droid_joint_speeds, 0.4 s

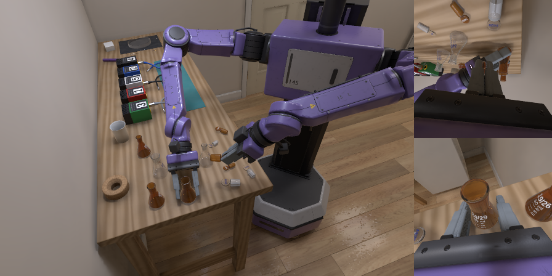R joints 115 59 42 101 109 5 -14, 634 -236 26, 68 49 -54, 59 -81 1, 47. L joints 120 6 59 84 -30 -36 -13, 530 -151 119, 16 -62 -76, 97 26 0, 6. Torso joints 629. Camera 958 33 647, -63 -36 -69, -45 89 -6

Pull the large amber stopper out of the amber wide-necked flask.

[0.00, 0.00, 0.00, 0.00, 0.00, 0.00, 0.00, 0.17, 0.00, 0.00, 0.00, 0.00, 0.00, 0.00, 0.00, 1.00, 0.000]
